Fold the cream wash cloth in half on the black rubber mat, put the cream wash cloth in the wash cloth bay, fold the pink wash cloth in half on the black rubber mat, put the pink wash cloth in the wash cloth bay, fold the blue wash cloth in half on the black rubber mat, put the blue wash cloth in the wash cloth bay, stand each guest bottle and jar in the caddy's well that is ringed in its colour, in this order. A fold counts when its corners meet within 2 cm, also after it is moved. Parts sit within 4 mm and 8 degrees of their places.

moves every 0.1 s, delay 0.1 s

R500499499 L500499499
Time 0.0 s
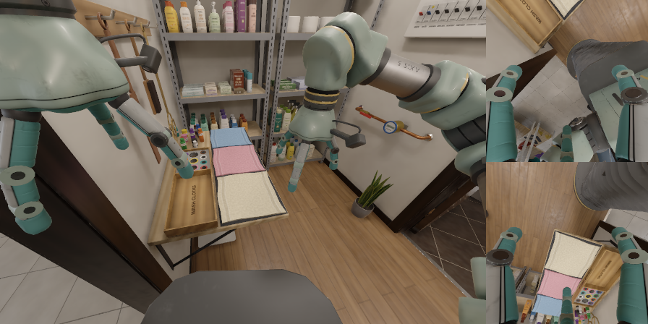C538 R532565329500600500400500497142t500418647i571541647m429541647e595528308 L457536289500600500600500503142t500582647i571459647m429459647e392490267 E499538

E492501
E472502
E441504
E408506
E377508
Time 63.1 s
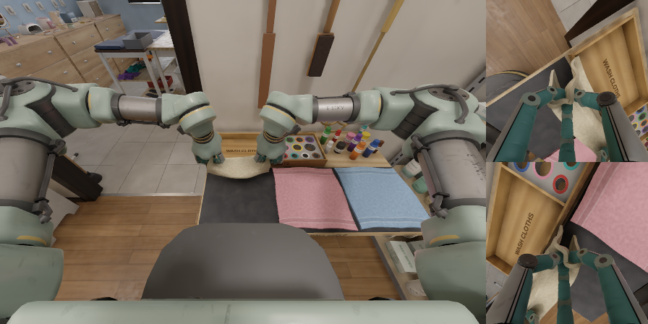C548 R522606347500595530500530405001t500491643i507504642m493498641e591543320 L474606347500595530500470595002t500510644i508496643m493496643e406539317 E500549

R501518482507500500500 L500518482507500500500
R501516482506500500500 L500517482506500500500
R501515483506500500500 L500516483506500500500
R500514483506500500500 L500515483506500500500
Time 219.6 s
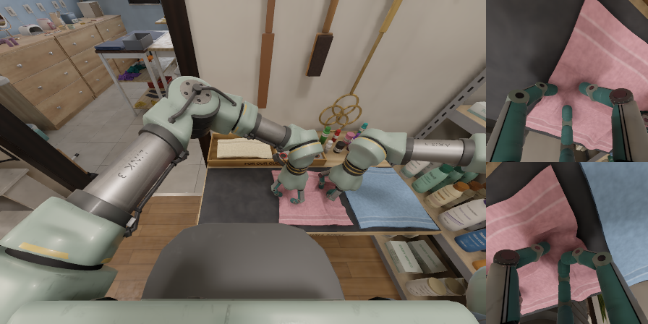C548 R580629327496600500551502414014t500469644i505493636m495495636e632542285 L541629327503600500549499587042t500531646i523486645m475486646e476540322 E500549

Rt500502503m477520511 Lm495496502
Rt500496505 Lt500504501i509496502m495497501
Rt500496503i515512503m487512503 Lm496497501
Rt500496502i511509503m491508502 Lt500501500i508496502
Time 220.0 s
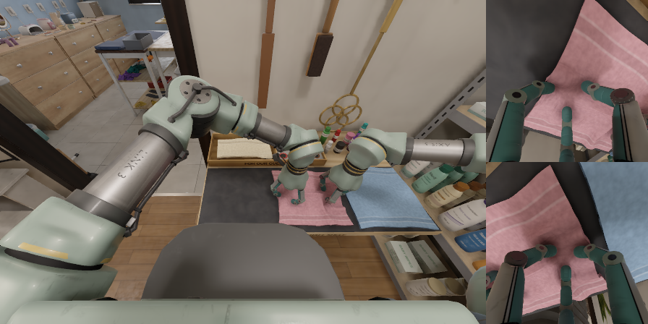C548 R580629327497600500550502414036t500473646i522511645m477512645e632542285 L542628327503600500549498587049t500534647i527485646m472484647e476540322 E500549

R499499499500500500500t500495501i510508503m492507502 L499499499t500497499i500500501m502501499
Ri509508503 Lt500493498i493504499m508505498
Rt500495500i509508503m494505502 Lt500489497i489507497m513508496
R500500499i509507502 Li488507496
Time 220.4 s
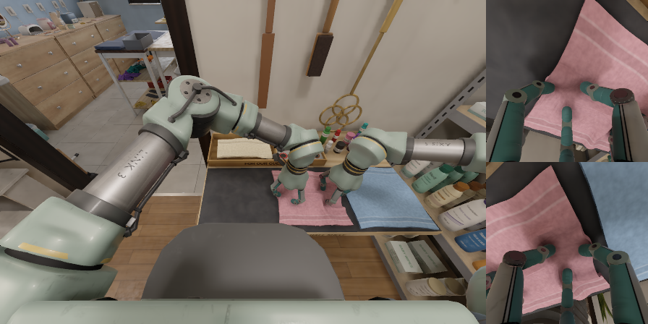C548 R580628327497600500551502414044t500470647i525515646m473517646e632542285 L541628327503600500549499587038t500528645i523486646m477487645e476540322 E500549

Rm495503501 Lt500492498i490506496m509505497
Rt500497500i509506502 Li495503498m504502499
Rt500498500i509506503m495502501 Lt500498501i500500501m500500501
Rm495501501 Lt500501501i502499502m498499502
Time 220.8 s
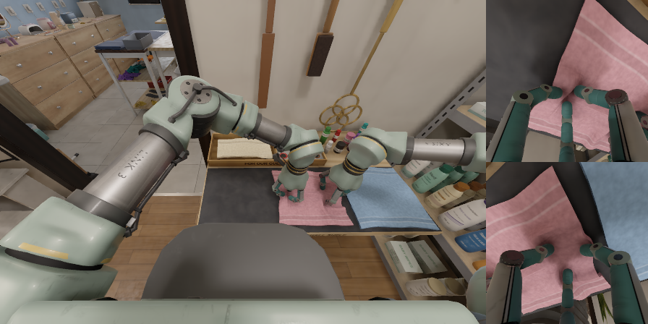C548 R580628327497600500551502414048t500468646i526516646m473517647e632542285 L542628327503600500549499587022t500521645i515491643m484491644e476540322 E500549

Ri509505503 Lt500499501i499500501m501501501
R501502498 L500500499t500489496i487507494m513508494
R502503497t500501500m496500501 L500501499501500499500t500479489i475514483m525514483
Lt500476486i473516479m527516479
R502503497m497500501 Lt500481489i476513482m524513482
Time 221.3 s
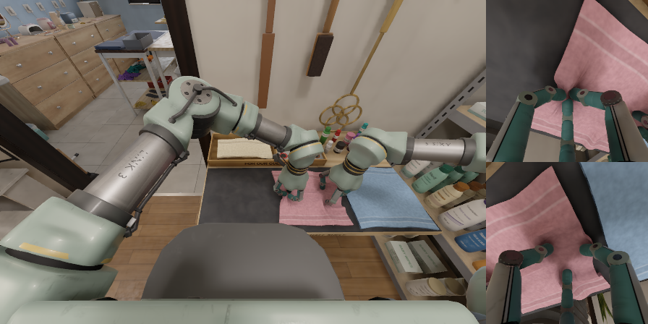C548 R581628327497600500551502414047t500468646i526515646m471516647e632542285 L542629327504600500549498587005t500512641i509496640m491496641e476540322 E500549

R502503498499501500500
Rt500501501i510506503m498500501
Lt500483490i477515482
R501503498i511507503m499500501
